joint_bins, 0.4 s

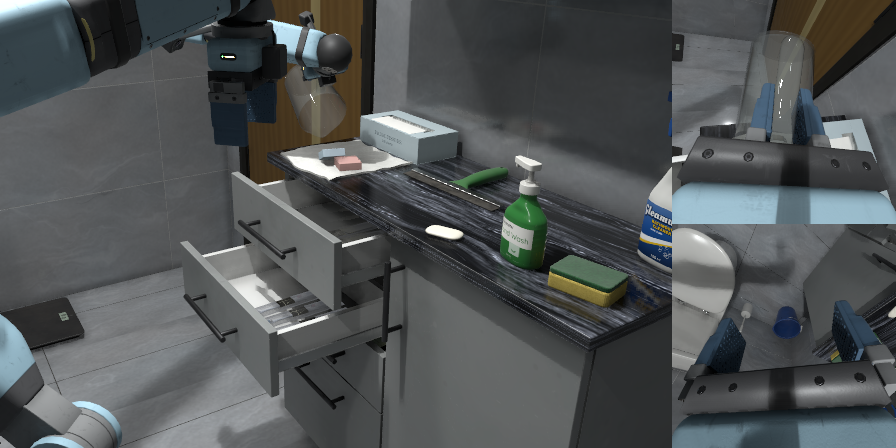R joints 95 5 -83 80 -86 99 -104, 585 80 1116, 0 0 -100, 0 100 0, 94. L joints 74 78 -83 79 27 -113 -61, 472 847 1033, -43 82 -37, 85 51 14, 22. Torso joints 273. Camera 866 -672 1331, -20 89 -40, 97 22 1

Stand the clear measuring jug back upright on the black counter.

128 128 128 128 128 128 128 255 133 144 142 127 158 152 113 0 128
